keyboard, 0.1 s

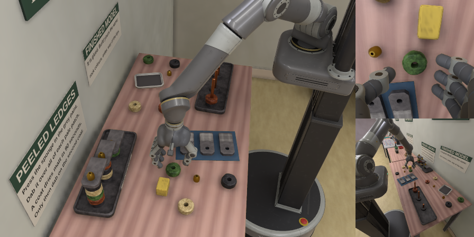R 4 950 782, 0 100 0, -99 0 17, 68, tips 0 -46 176, 30 44 178, 0 45 178, -30 44 178. Base. Camera 1027, 1 69 72, 100 -2 0

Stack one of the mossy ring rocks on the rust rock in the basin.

> f10
